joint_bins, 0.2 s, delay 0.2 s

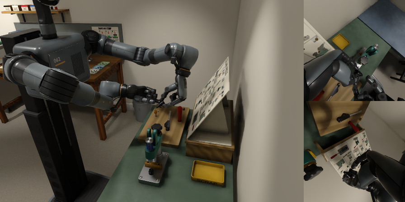R joints 88 39 -113 123 -15 -80 22, 527 47 270, 97 -26 0, 25 93 -28, 17, tips 17 23 124, 26 70 125, 6 44 75, -13 40 66. L joints 62 34 -37 81 87 -100 46, 571 42 272, -73 -24 -65, -68 33 65, 4, tips 17 -31 123, 24 -58 125, 6 -45 64, -14 -43 56. Torso joints 707. Base. Camera 865 -737 742, -36 80 -48, 92 39 -4

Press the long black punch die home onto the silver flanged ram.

128 131 128 123 126 136 128 37 128 130 128 128 125 128 128 128 128 128 128 128 128 128 128 128 128 128 128 0 128 128 128 128 128 128 128 128 128 128 128 128 128 128 128 128
